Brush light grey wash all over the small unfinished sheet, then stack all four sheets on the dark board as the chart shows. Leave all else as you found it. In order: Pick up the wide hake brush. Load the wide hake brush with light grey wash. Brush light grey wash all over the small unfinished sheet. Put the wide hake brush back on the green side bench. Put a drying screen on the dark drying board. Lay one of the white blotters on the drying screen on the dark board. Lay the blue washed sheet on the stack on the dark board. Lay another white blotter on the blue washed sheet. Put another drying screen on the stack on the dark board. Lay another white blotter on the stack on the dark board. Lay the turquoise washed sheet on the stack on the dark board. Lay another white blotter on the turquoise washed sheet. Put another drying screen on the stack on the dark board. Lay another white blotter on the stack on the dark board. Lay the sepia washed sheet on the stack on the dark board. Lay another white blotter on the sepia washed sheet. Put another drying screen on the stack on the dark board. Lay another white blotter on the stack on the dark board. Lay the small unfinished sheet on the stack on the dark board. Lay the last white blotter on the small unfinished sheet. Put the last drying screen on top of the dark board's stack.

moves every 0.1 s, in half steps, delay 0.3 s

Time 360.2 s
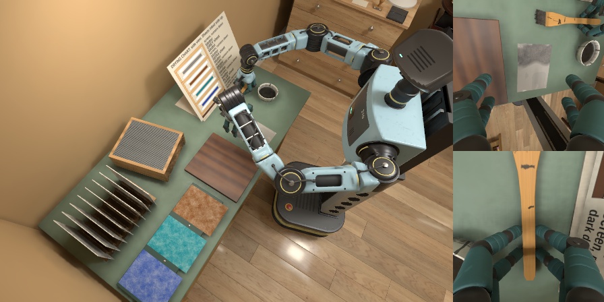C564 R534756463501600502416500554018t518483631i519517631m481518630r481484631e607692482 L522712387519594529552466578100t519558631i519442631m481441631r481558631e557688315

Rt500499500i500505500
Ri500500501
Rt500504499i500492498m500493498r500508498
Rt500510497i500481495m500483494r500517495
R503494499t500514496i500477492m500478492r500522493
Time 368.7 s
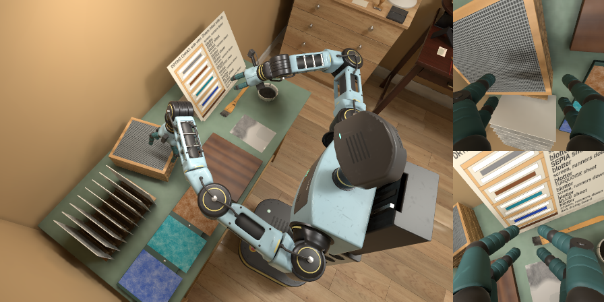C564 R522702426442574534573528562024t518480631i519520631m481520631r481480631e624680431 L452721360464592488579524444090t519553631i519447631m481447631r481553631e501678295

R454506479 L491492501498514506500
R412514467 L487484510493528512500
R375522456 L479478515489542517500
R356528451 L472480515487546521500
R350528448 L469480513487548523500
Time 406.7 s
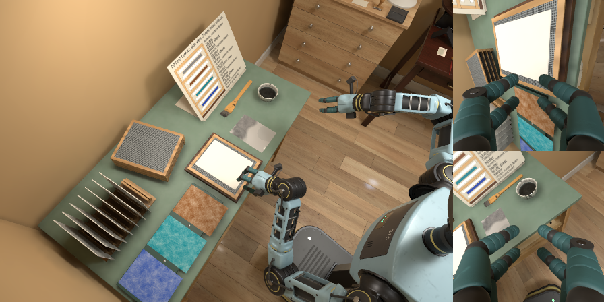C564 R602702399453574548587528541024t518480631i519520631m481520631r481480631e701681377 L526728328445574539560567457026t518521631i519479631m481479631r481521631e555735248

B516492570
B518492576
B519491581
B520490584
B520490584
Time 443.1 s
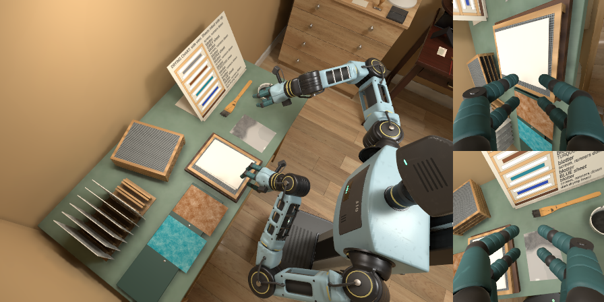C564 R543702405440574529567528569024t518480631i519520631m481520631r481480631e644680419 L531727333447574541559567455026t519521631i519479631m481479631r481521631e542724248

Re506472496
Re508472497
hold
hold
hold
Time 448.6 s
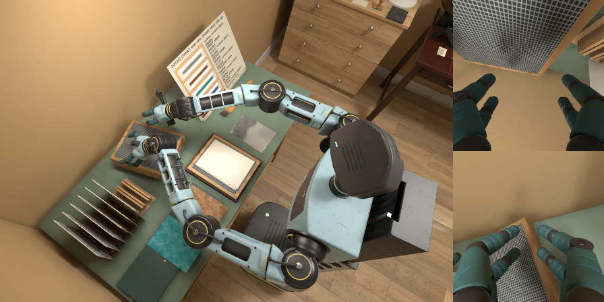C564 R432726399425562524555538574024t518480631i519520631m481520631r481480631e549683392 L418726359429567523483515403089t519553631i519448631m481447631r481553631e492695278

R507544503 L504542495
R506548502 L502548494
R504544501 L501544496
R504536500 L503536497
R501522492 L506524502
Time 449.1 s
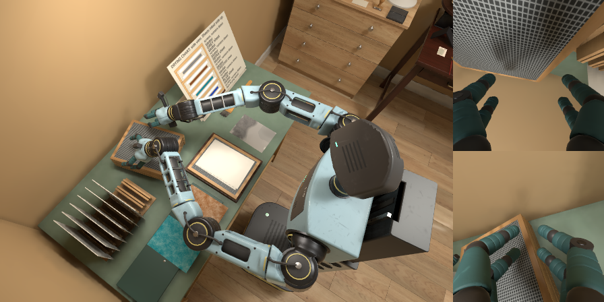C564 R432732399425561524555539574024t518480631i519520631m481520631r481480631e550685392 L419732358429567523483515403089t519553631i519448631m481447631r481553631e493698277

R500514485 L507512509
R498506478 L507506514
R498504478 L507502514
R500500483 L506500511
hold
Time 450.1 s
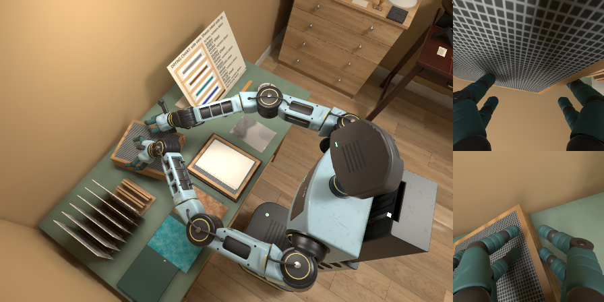C564 R432737396425561524555539574024t518480631i519520631m481523631r481480631e548688389 L420737361429567522483514403092t518556631i519448631m481447631r481553631e494699280

R503466497m500494499 L504466500
R504456495m500493498 L504456500t500495501
R504450495m500492498 L504452500
R504460495 L504460500
R504474495m500491498 Lt500495501
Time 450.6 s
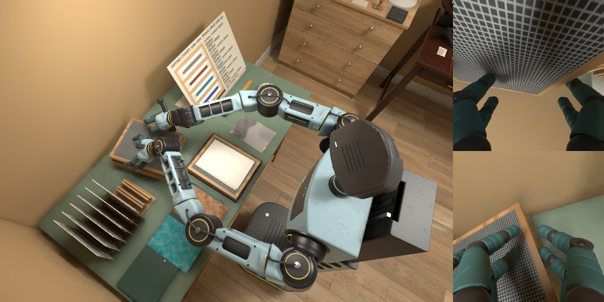C564 R432734396425561524555539574024t518480631i519520631m481524632r481480631e549686390 L420733361429567522483514403091t518555631i519448631m481447631r481553631e494698280

Rm500491497 Lt500494501
Rm500490497
hold
Rm500490497 Lt501494500
R505494493 L504496500t501493500
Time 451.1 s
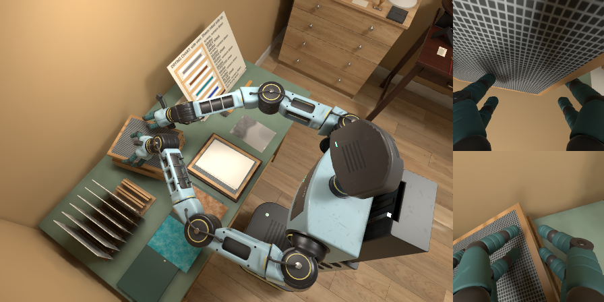C564 R432729396425561524555539574024t518480631i519520631m481522632r481480631e549684391 L420729360429567522483514403091t518554631i519448631m481447631r481553631e493696279

R515488484500502500500 L510490491500502500500
R527480470500506500500m500489497 L519480480500506500500
R541472456499510502500 L531474467500512500500t500494501
R555470444497514501500e514462523 L539470457503514499500
R564470437497516501500m500489496e517464522 L547472452503516499500e479504418
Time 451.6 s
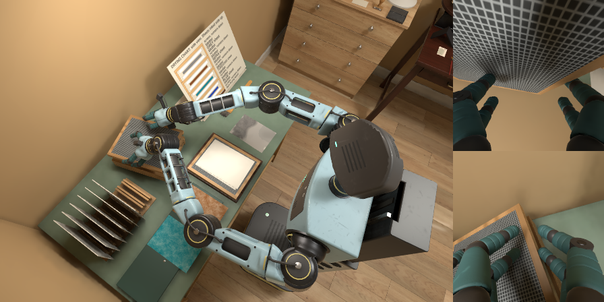C564 R433728395425561525556538574024t518480631i519520631m481522632r481480631e550683393 L420728360429567523482514403090t519554630i519448631m481447631r481553631e492696277

R574476435498518499500 L554476451501518498500t500493502
R583482434498518499500m500488496 L564484448500518500500
R584488437500516500500 L567490452500516500500
R564492453500512500500 L555494464501512498500
Lt499492501
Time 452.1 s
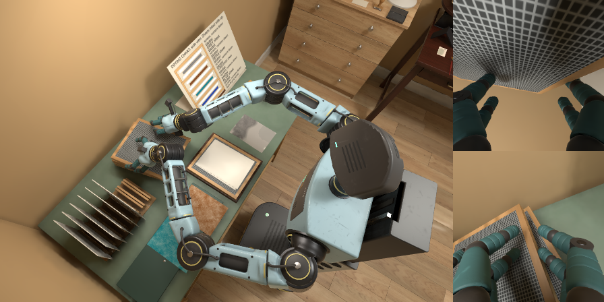C564 R445723385428561532563539567024t518480631i519520631m481521631r481480631e554676398 L428723351432567530472514405091t519554631i519448631m481447631r481553631e488698262

R519498486498504499500
Rm500488496
Lt500492501
Rr500500501 L506498502500500500500
Rm500487497 Lt501492501
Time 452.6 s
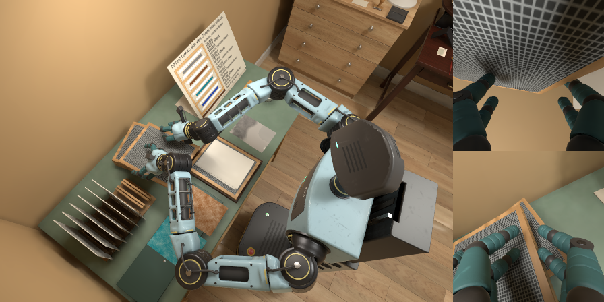C564 R453723380430561536566538564024t518480631i519520631m481521631r481480631e555675400 L434723346434567534467514407090t518553631i519447631m481447631r481553631e488699254

hold
B498498498
Rm500488496r500500499 B497497496
B496496495
B495495494
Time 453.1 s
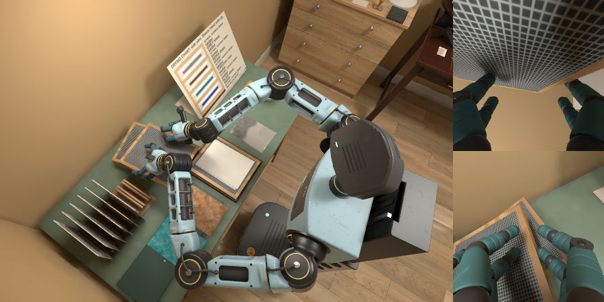C564 R453723380430561536567538564024t518480631i519520631m481520631r481479632e556674400 L435723346434567534467514407090t519553631i519447631m481447631r481553631e488699254

B494494493
Li500499500 B493493492
B493493492
B492492491
B492492491
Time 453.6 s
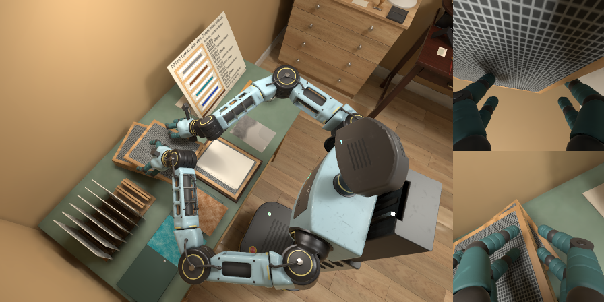C564 R459723385431561538568538562024t518480631i519520631m481520631r481480631e562674402 L440723351435567535465514407090t519553631i519447631m481447631r481553631e491699258

B492492491
B493493492
L506498502 B493494492
Lt500491500i500500499 B494494493
B495495494
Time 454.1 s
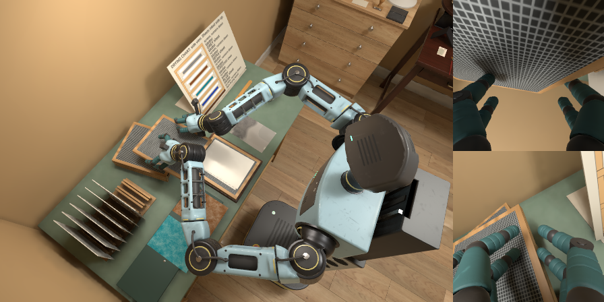C564 R467723390432561540570538560024t518480631i519520631m481520631r481480631e570674405 L447722358436567537462514409090t519553631i519447631m481447631r481553631e495699263

B496496496
Rm500489495 Lt500492501 B497497497
Li500500501
B499499499
Rm500489496 B498498498
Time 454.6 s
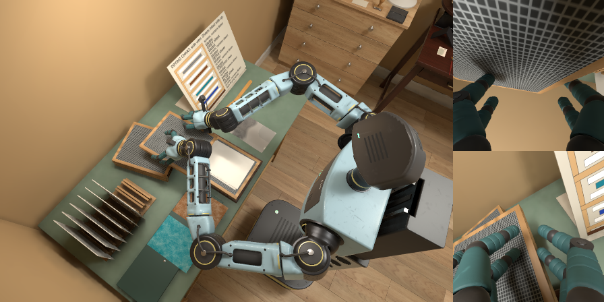C564 R472723394433561541571538559024t518480631i519520631m481520631r481480631e576674406 L451723361436567538460514409090t519553630i519447630m481447631r481553631e498699266

Rr500501500 Lt500492502 B496497496
R502496494r500501501 B495495494
B494494492
B494493492
Rm500489497 B494494493
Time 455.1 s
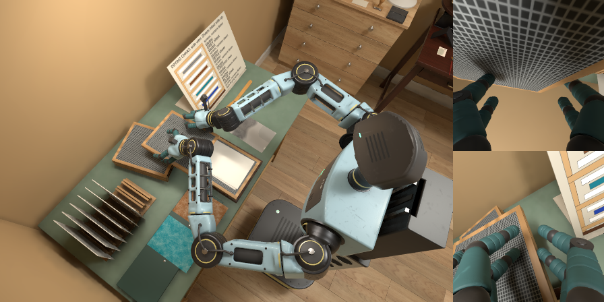C564 R475723396433561542572538558024t518480631i519520631m481520630r481480631e579674407 L454723363437567539459514410090t518553631i519447631m481447631r481553631e499699267

B495495494
Rr500500499 B496496496
Rm500488497
Lt501492501
hold
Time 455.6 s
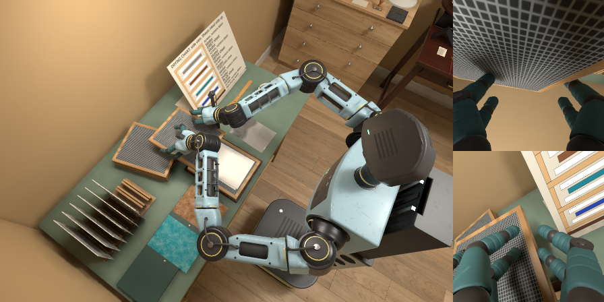C564 R481723400434561544573538557024t518480631i519520631m481521631r481480632e585674409 L459722368438567540457514411090t518553631i519447631m481447631r481553631e502699271

Rm500487496
hold
hold
R527500476 L530500484t500492501
R552506456 L557506465
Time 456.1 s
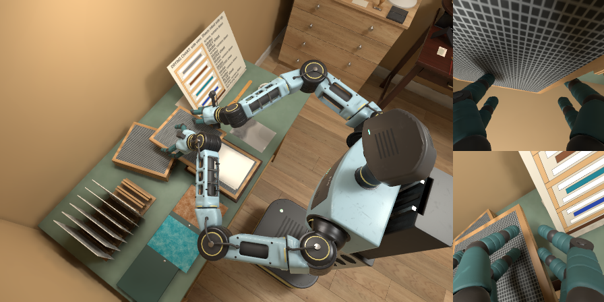C564 R481723400434561544573538557024t518480631i519520631m481521631r481480631e585674409 L459723368438567540457514411090t519553631i519447631m481447631r481553631e502699271

R578512441 L581512449
R591518435 L595518441
R597524436m500486496 L601526442
R598530438 L604532445
R599534441e517508516 L605536449
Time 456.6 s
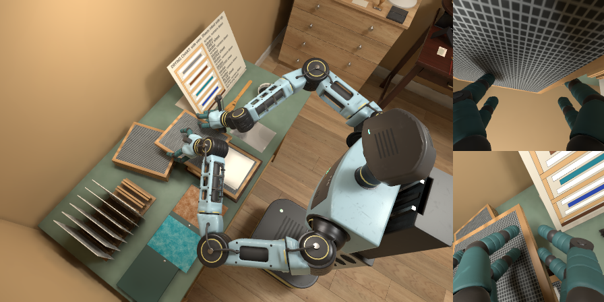C564 R490724393434561544573538557024t518480631i519520631m481521631r481480631e588674412 L468724362437567541457514411090t519553631i519447631m481447631r481553631e502701264

R602536444e514510512 L606538452t499492501
R603538447e511510509 L607538453
R600536450m500486495 L604536456
R573526463 L579526469
R544516477 Lt500491501
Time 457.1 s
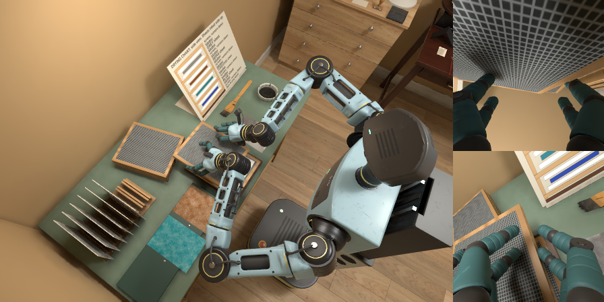C564 R509731383434561543573539557024t518480631i519520631m481520631r481480631e593675415 L487731351437567541457514411091t518553631i519447631m481447631r481553631e504705256

L524506495
R507502494 L511502500t501491501
Lt501491500
hold
hold
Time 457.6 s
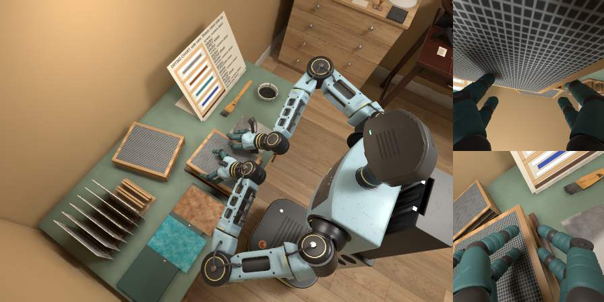C564 R518734379434561543573538557024t518480631i519520631m481520631r481480631e594677416 L496734347438567540457514411091t518554631i519447631m481447631r481553631e505708254

Rr500500501
hold
R500508496 L506508502
R500520496m500487495 L506520502t501491502
R500530496 L506530502
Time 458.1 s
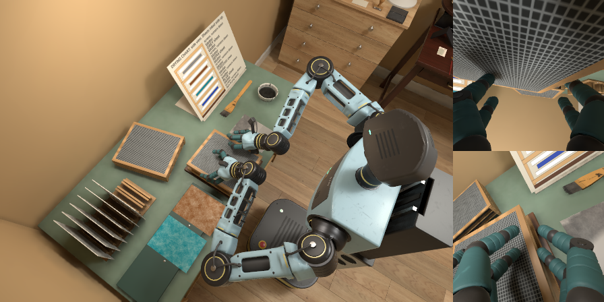C564 R518735379434561544573538557024t518480631i519520631m481520631r481480631e594677416 L496734347438567540457514411091t518553630i519447631m481447631r481553631e505708254

R500532494 L506534502
R500530494r500500499 L504532501t500490502
R502526494 L506526502
R501518496 L504518501
Lt500489501
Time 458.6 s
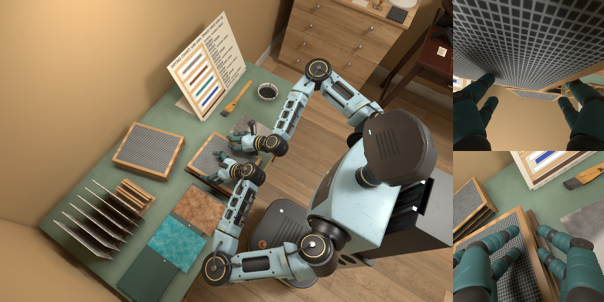C564 R518739379434561544573538557024t518480631i519520631m481520631r481480632e593680416 L497739347438567540457514411091t519554631i519447631m481447631r481553631e506710253

L506504502
Rr500501500
hold
hold
R503496499 L503498499t500491501
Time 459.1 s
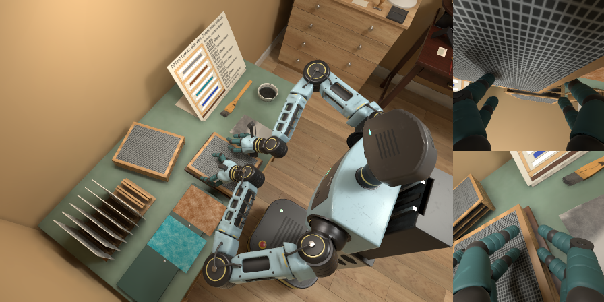C564 R518742379434561544573538557024t518480631i519520631m481520631r481480631e593681415 L496742347438567540457514411090t519553631i519447631m481447631r481553631e507711253

R507494505 L499496493
R508490507 L496492490e496488488
R509486510 L496486488
R509474510r500502500 L496476488t500495501
R509464510m500493497 L496464490t500497500
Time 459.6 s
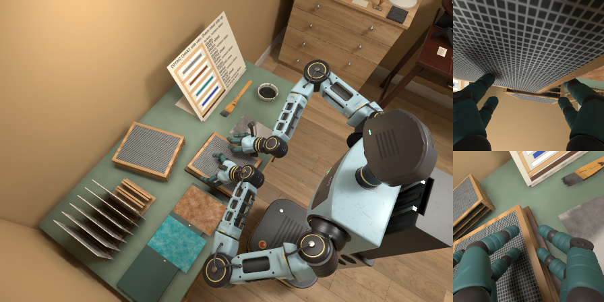C564 R519742379434561543573539557024t518480631i519520631m481517630r481479631e593681416 L496741346438567541457514411087t519549632i519447631m481447631r481553631e507710252

R507452509m500496499 L496450490t499500500
R507444509m500500501 L496442490t500502500
R507438509m500507503r500499500 L496438490t500506499
R507438509m500510503r500499500 L495438491t500506499
R507454505e512472503 L499454493
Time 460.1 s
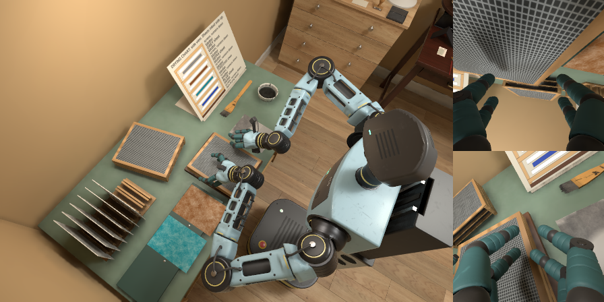C564 R520735381434561543573539556024t518480631i519520631m481510628r481481631e597677418 L495735344438567541457515411084t518547632i519447631m481447631r481553631e505707250

R505472504
Rm500503501 Lt500501500
hold
hold
R503498499
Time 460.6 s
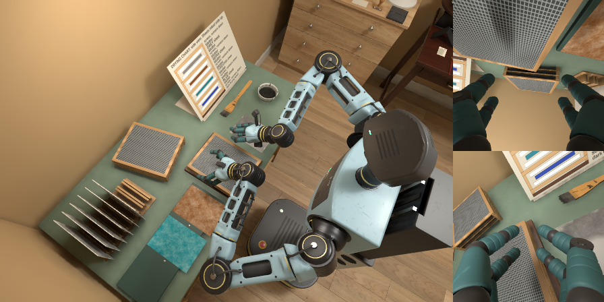C564 R521727383434561543573539556024t518480631i519520631m481519631r481480631e599673419 L494727343438567541457514411090t518552631i519447631m481447631r481553631e504704250

hold
hold
L502498501
L501498503
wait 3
R521486534500502496500 L479470520502502512500t500495500i500505500m500506500r500495500
R540470568497502490500 L455442542504502521500t500489500i500511500m500512500r500489500
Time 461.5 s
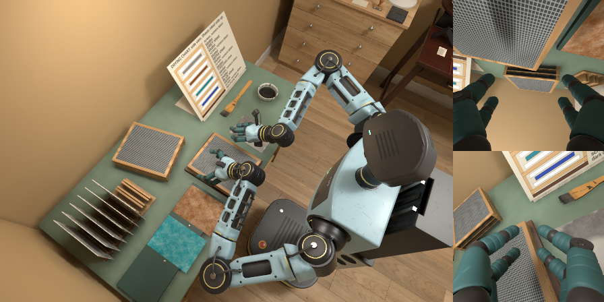C564 R521727383434561543573539556024t518480631i519520631m481520631r481480631e599673419 L494727344438567541457514411090t518553631i519447631m481447631r481553631e504704250

R557458599496502488500 L431424563509502532500t500489500i500511500m500512500r500489500
R565450611495502485500 L416422574508500538500t500489500i500511500m500512500r500489500e487472553
R568448614495502485500 L405434576510500541500t500488500i500511500m500512500r500489500
R567446611495502485500 L392444575511500543500t500488500i500511500m500512500r500489500
R568446609495504485500 L384464569512502546500t500488500i500511500m500512500r500488500
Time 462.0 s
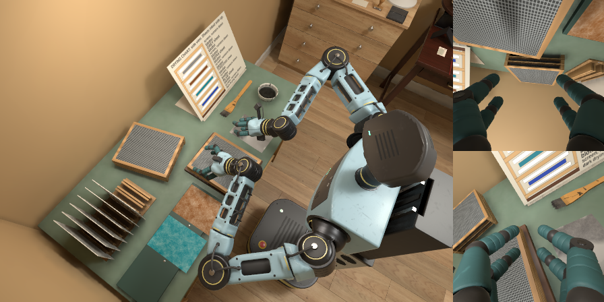C564 R526723392437565543575536555024t518480631i519520631m481520631r481480631e614670425 L487719350432560543455512411070t518542631i519456632m481458631r481543631e503701256

R569444608495504485500 L375480564512502546500t500488500i500512500m500512500r500488500
R571442608496502488500 L371502552512502546500t500487500i500512500m500513500r500487500
R571440606497502490500 L368522537511502543500t500494500i500513500m500511500r500487500
R572438605 L370546517507502535500t500495500i500506500m500506500r500494500
R568438599 L380558499505502526500i500506500m500504500r500495500e506520507
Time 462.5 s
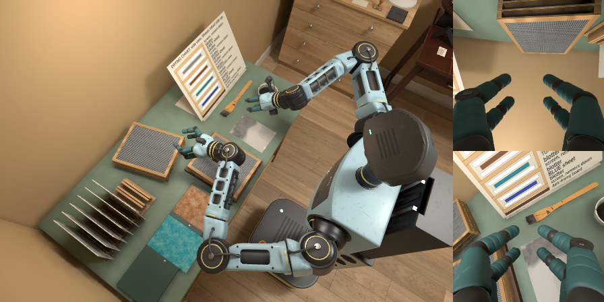C564 R539713414444572541579531553024t518480631i519520631m481520631r481480631e639671428 L465710364419536546453505412035t518523631i519472632m481475631r481527632e502700264

R551454570 L413552491t500495499i500506498m500506498r500494498
R531472541 L450534491t500499500i500503500m500501500r500498500
Li500501500
Lt500501500r500501500
hold
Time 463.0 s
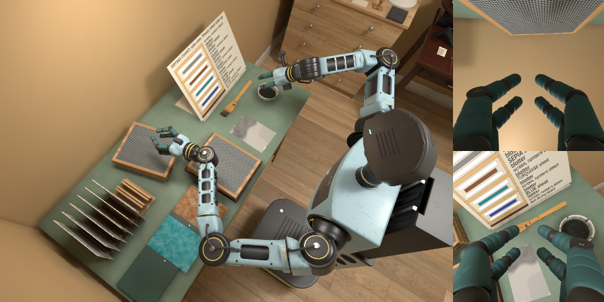C564 R551703432447574541580529553024t518480631i519520631m481520631r481480631e655675425 L443717367414518547452500412015t518515631i519484631m481485631r481515631e503703266

hold
hold
hold
L501498496502500501500
R500500496
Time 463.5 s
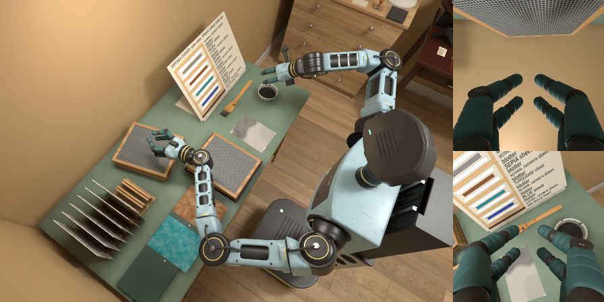C564 R552702433447574541580529552024t518480631i519520631m481520631r481480631e656675425 L441719367414518548452500412015t518516631i519484631m481484631r481516631e503703266

hold
hold
hold
R501498498
hold
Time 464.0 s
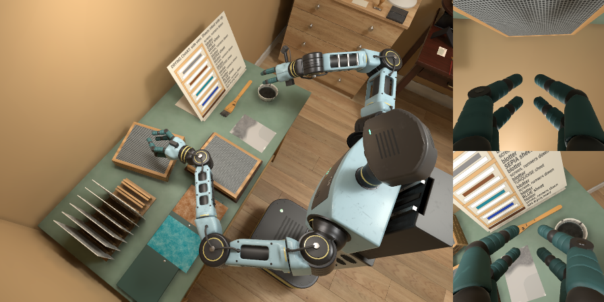C564 R552702433447574541580528552024t518480631i519520631m481520631r481480631e655675425 L441719367414517548452500412015t518516631i519484631m481484631r481516631e503704265

hold
B496501503
B486506513
L502496494 B471512527
B457517539
L504492484 B448519546
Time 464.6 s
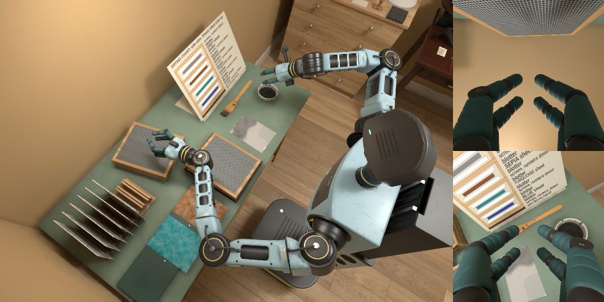C564 R552702433447574541580528553024t518480631i519520631m481520631r481480631e655675424 L441719366414518547452500412015t518516631i519484631m481484631r481516631e505704262

B446520548
B451519545
B461515536
B475510523
hold
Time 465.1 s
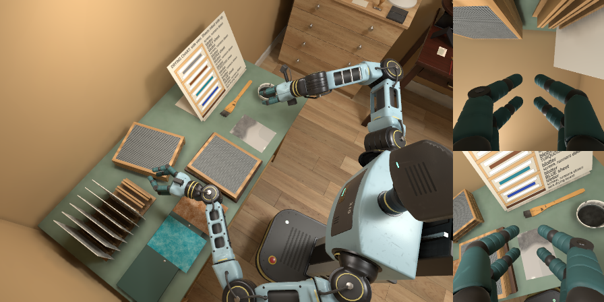C564 R549701401441574533571528564024t518480631i519520631m481520631r481480631e652675408 L450718319408517534465500406015t518516631i519484631m481484631r481516631e528704225

hold
hold
hold
hold
hold
